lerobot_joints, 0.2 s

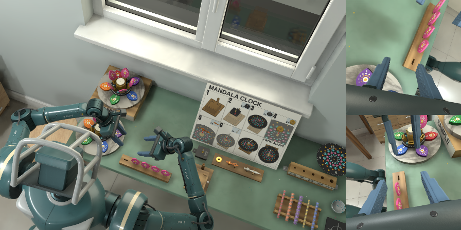R joints 30 45 -29 112 -84 79 -49, 405 -117 160, -2 77 -64, 100 3 0, 62. L joints 57 28 -63 106 -104 77 -9, 419 -8 128, -1 -52 -85, -97 -20 13, 48. Torso joints 363. Base. Camera -296 -405 1759, 48 13 -87, 36 -93 7
{"right_j1.pos": 30.2, "right_j2.pos": 45.0, "right_j3.pos": -28.6, "right_j4.pos": 112.3, "right_j5.pos": -84.5, "right_j6.pos": 78.8, "right_j7.pos": -49.4, "right_grip.pos": 57, "left_j1.pos": 56.6, "left_j2.pos": 28.3, "left_j3.pos": -62.8, "left_j4.pos": 105.9, "left_j5.pos": -103.5, "left_j6.pos": 77.2, "left_j7.pos": -9.2, "left_grip.pos": 43, "t1.pos": 363.2, "forward.pos": 0.0, "left.pos": 0.0, "turn_left.pos": 0.0}

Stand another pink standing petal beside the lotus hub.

{"right_j1.pos": 30.2, "right_j2.pos": 45.0, "right_j3.pos": -28.6, "right_j4.pos": 112.3, "right_j5.pos": -84.5, "right_j6.pos": 78.8, "right_j7.pos": -49.4, "right_grip.pos": 57, "left_j1.pos": 57.0, "left_j2.pos": 22.6, "left_j3.pos": -67.2, "left_j4.pos": 107.9, "left_j5.pos": -109.1, "left_j6.pos": 76.5, "left_j7.pos": -9.3, "left_grip.pos": 43, "t1.pos": 363.2, "forward.pos": 0.0, "left.pos": -0.1, "turn_left.pos": 0.0}
